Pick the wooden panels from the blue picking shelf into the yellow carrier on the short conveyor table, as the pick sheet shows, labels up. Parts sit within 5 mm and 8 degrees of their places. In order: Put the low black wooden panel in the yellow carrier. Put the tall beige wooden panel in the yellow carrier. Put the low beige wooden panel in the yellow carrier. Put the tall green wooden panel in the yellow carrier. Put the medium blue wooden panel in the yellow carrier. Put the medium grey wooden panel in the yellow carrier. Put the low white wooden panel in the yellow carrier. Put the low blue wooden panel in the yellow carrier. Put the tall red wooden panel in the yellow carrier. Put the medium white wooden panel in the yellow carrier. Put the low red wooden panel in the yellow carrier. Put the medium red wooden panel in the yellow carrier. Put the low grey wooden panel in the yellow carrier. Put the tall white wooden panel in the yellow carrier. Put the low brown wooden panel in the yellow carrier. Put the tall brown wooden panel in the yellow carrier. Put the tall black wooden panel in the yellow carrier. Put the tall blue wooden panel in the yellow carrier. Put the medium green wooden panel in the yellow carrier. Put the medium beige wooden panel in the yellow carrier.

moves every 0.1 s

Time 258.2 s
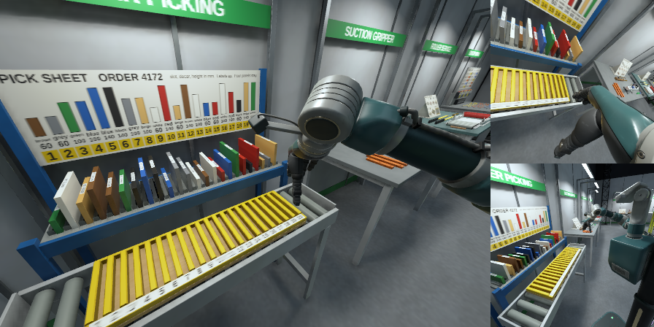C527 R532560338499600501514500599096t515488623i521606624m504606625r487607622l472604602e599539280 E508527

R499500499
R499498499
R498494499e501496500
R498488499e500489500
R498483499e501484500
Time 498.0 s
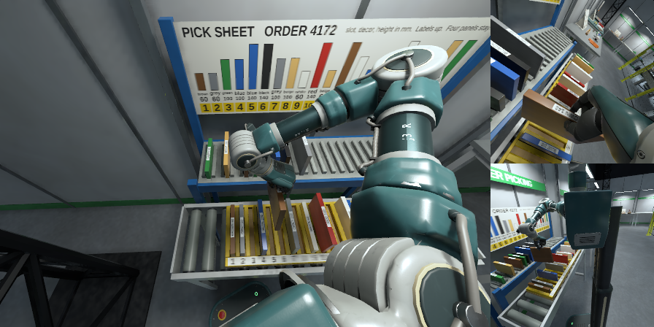C552 R530623323500600503600500504004t515533624i516559625m506545563r490543556l478542551e573541325 E474552

R558498502
R558498502
R557499502
R557499502499500500500e558529440
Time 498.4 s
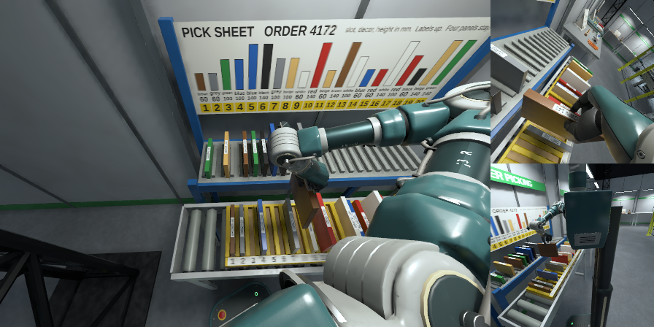C552 R553623325500600502600500504004t515533624i516559625m506545563r490543556l478542551e598546308 E474552

R557499502e550531435
R558499501
R558499501e532515437
R557504498e523503442
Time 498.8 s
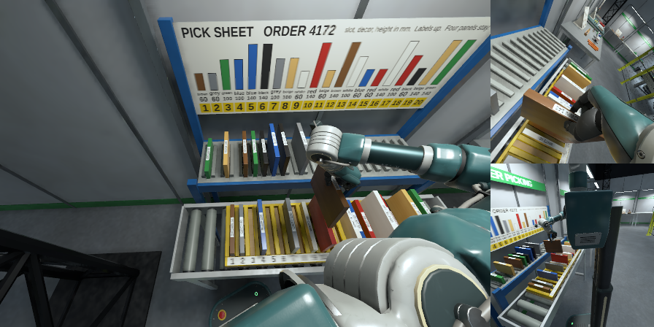C552 R576623326499600501600501504004t515533624i516559625m506545563r490543556l478542551e615557282 E474552

R555510494
R545523486
R532536478
R523542474
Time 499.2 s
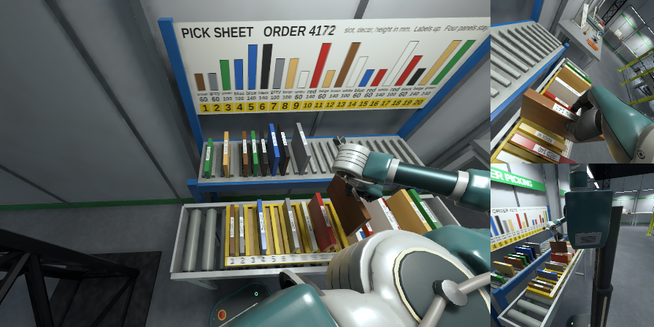C552 R593635320500600501600500504004t515533624i516559625m506545563r490543556l478542551e620555265 E474552

R517541475e502490495
R511535479e498487507
R505530483e497488515
R502522488e496493516
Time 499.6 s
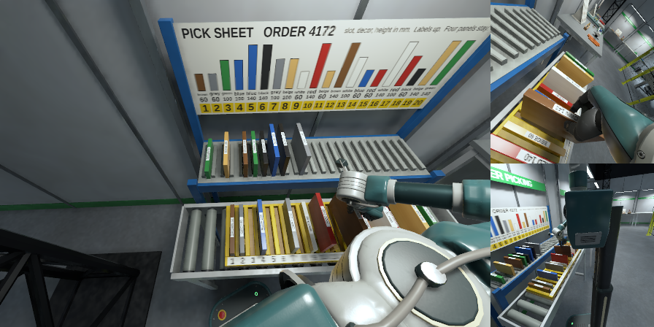C552 R598650312500600501600500504004t515533624i516559625m506545563r490543556l478542551e620551267 E474552

R499515491e497497512
R499506495e498500506
Re499499502
hold
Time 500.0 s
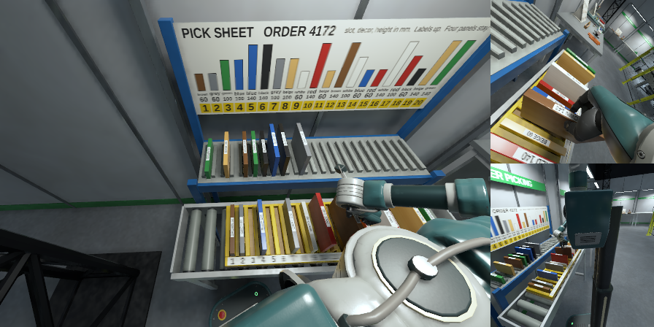C552 R598653310500600501600500504004t515533624i516559625m506545563r490543556l478542551e619550270 E474552

R499499499
hold
hold
hold
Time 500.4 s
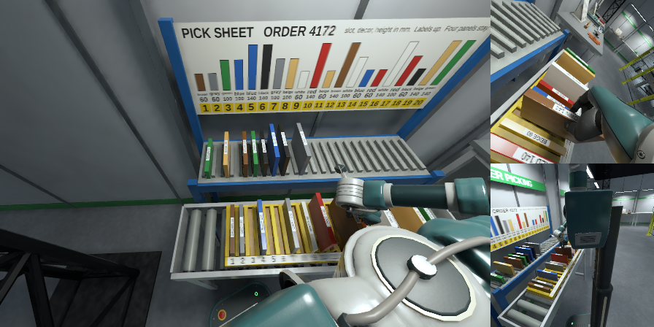C552 R598653310500600501600500504004t515533624i516559625m506545563r490543556l478542551e619550270 E474552

R499499501
hold
hold
hold
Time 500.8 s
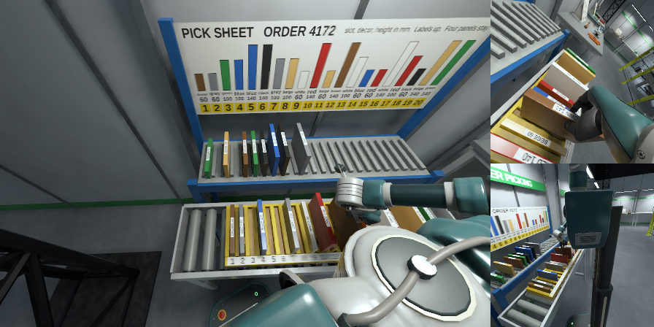C552 R598653311500600501600500504004t515533624i516559625m506545563r490543556l478542551e619550271 E474552

R499502500500501499500
R499507500
R499511500
R499513499
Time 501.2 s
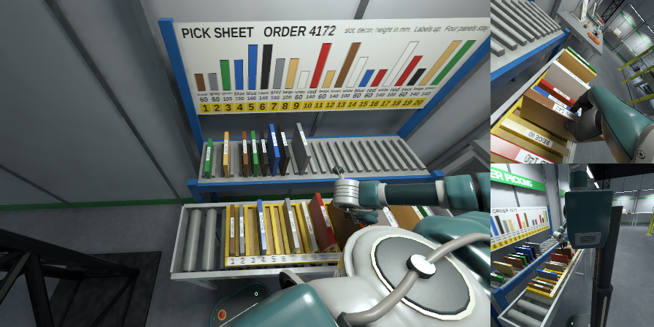C552 R598656311501600501600499503004t515533624i516559625m506545563r490543556l478542551e618551274 E474552

R499513499
R499512501
R499510506
R499508511
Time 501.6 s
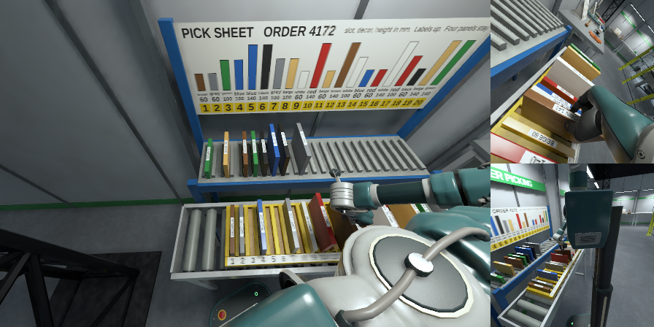C552 R598662313501600501600499503004t515533624i516559625m506545563r490543556l478542551e616553280 E474552

R499504515
R498502515501500500500
R498502507502500500500
R499504497503500500500
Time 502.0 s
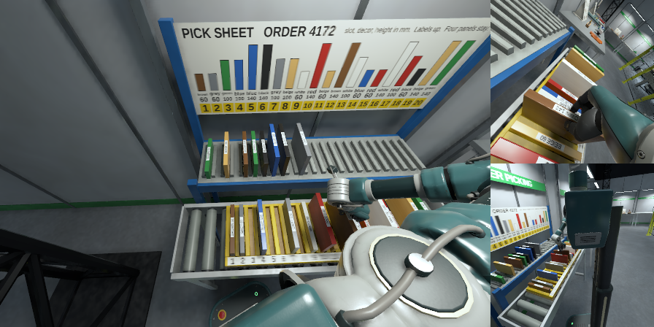C552 R598663317501600503600499503004t515533624i516559625m506545563r490543556l478542551e615554284 E474552

R500507491504500500500
R500508488505500500500
R499506491
hold
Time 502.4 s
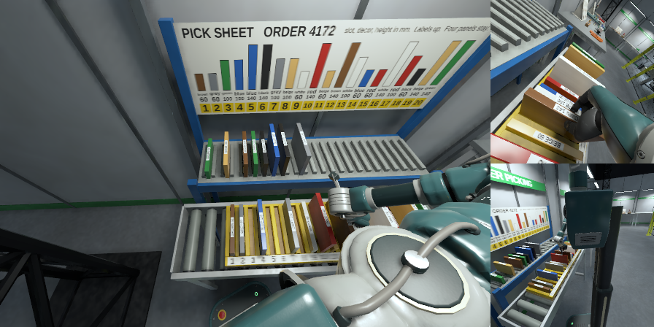C552 R598666314501600508600499502004t515533624i516559625m506545563r490543556l478542551e614555284 E474552

hold
hold
R499499499
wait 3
R499498499
hold
hold
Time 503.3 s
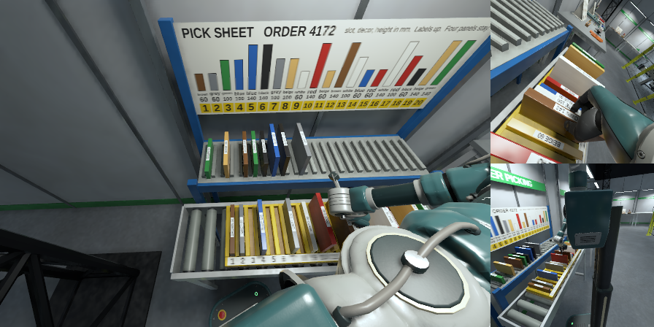C552 R597666314501600507600499502004t515533624i516559625m506545563r490543556l478542551e614555283 E474552

hold
Rt506536482i507465480
R500500499t503518494i503482493
R500501499t499500500i499500500
Rt500499500i500501500
Rt500499500i500502500
Rt500499500i500502500
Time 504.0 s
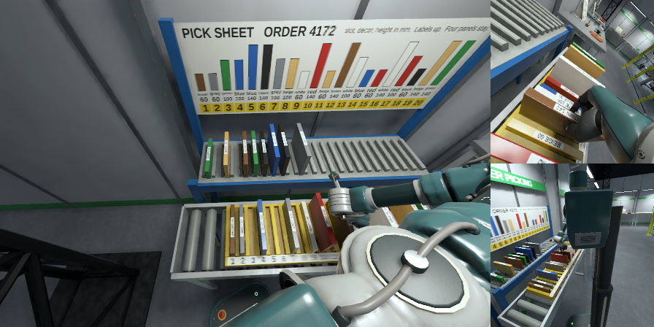C552 R598666314501600508600499502008t515531624i516562626m506545563r490543556l478542551e615555284 E474552

Rt500497500i500503500
Rt500494500i499506500m500499504r500499502l500499501
Rt500495500i499504500r500498506l501498505
Rt500498500m500498506r500498504l500498504
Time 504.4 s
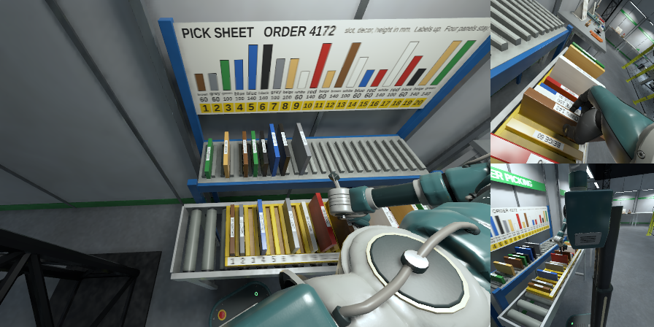C552 R598666314501600507600499502015t515526624i515567626m506543567r490542559l478540553e614555284 E474552

Rm500500506r500498507l501498504
Rm500500505l500499504
Rm500501504r500499505
R499491499l500501503
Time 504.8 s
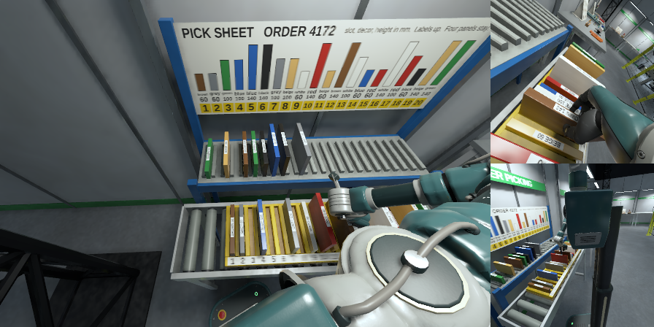C552 R598666314501600507600499502014t515526624i515567626m506543572r490540565l478539558e614555284 E474552

R499477500m500500502l501500502
R494466506m500500502
R485462517501500500500
R476464529
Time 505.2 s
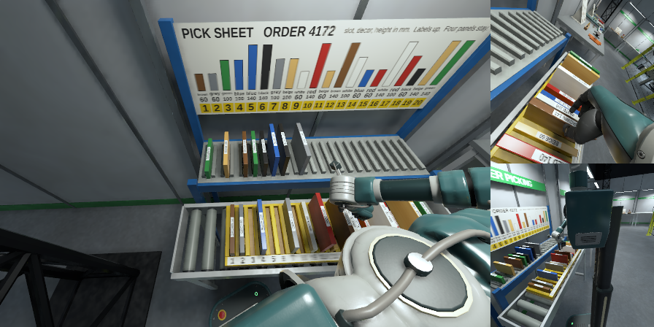C552 R594652318501600508600499502014t515526624i515567626m506543574r490540566l479539560e617552277 E474552

R471467536501499501500
R469470540501499501500
R469471540
R469471539501500500500
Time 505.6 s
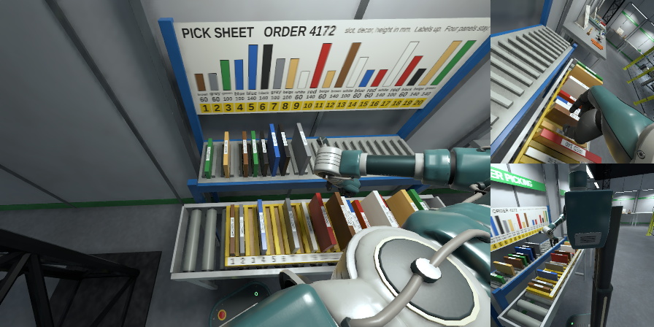C552 R582640334500600509600500503014t515526624i515567626m506543574r490540566l479539560e615553283 E474552

R469470538502499501500
R469471538
R469472538
R468476540501500500500
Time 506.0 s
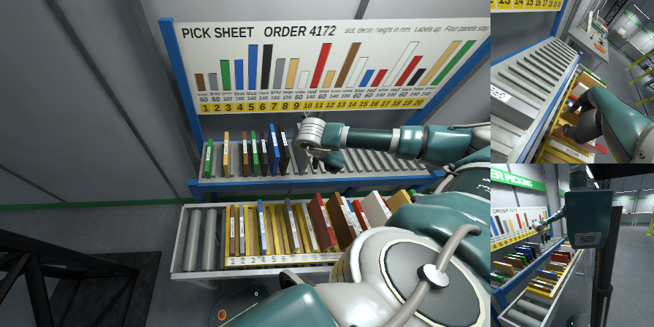C552 R570629349499599510600501504014t515526624i515567626m506543574r490540566l479539560e608555295 E474552

R467481541
R466489542501500500500e469499538
R465495543
R466499543
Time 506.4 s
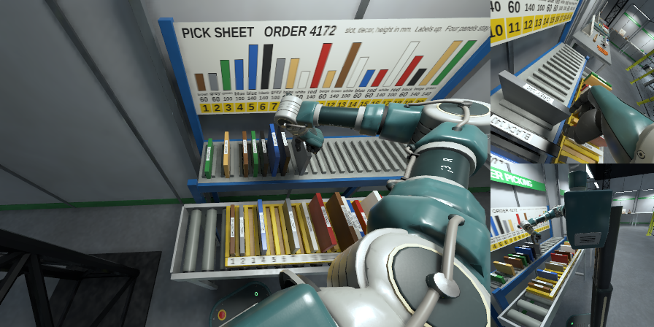C552 R556625367498599511600501504014t515526624i515567626m506543574r490540566l479539560e596555310 E474552

R468501540
R471501535
R476500529
R481501522
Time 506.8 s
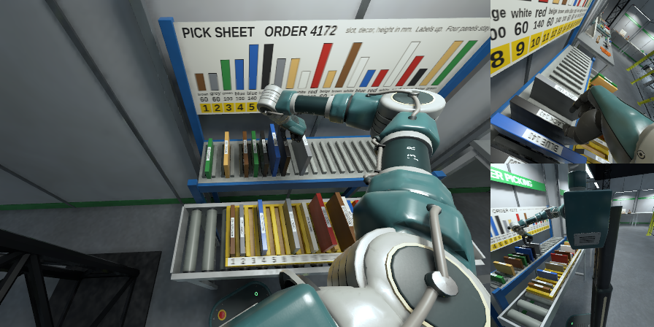C552 R546625381498599510600501504014t515526624i515567626m506543574r490540566l479539560e582557321 E474552

R486504516
R491508509
R496512503
R499514500
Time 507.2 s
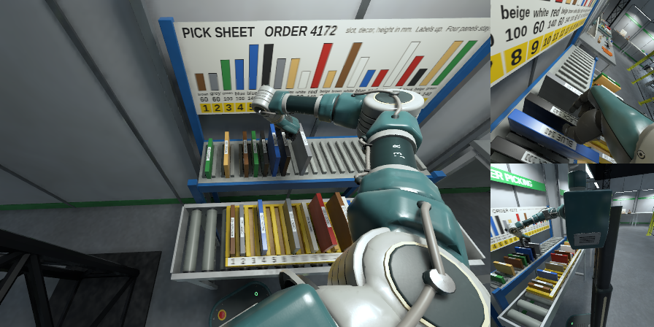C552 R543629385498599511600501504014t515526624i515567626m506543574r490540566l479539560e576559324 E474552

R500514498
R500511498
R500508498
R499504499
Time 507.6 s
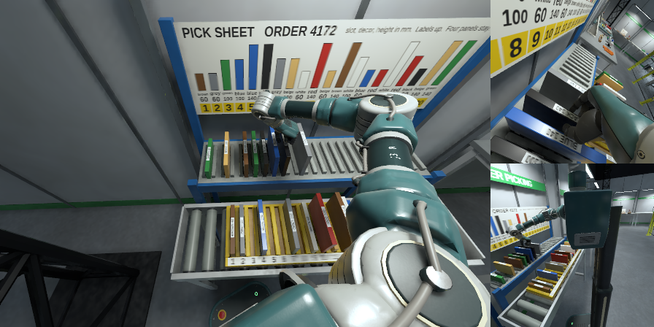C552 R543634385498599511600501504014t515526624i515567626m506543574r490540566l479539560e575561324 E474552

hold
hold
R500499498
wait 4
R500499497
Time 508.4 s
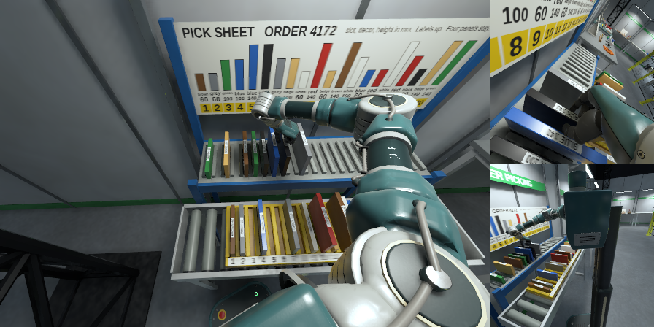C552 R543634385498599511600501504014t515526624i515567626m506543574r490540566l479539560e575561324 E474552

hold
hold
hold
Rt500503500i500495499
Rt500504500i501493499
